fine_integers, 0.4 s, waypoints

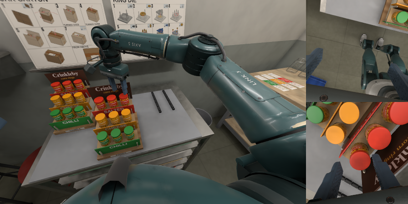R 518 26 273, 0 0 -100, 65 76 0, 51. L 296 294 394, 0 0 -100, 0 -100 0, 110. Base. Head -15 43. Camera 109 -22 552, 71 -19 -68, -26 -96 0
51754,2589,27349,10886,29458,-48,5071,29579,29376,39350,31414,9,2,11000,0,0,0,-2655,7491

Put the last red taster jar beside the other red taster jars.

46131,6112,32246,10886,29450,-16,10039,29571,29374,39352,31414,9,5,11000,-2,3,3,-2658,7491
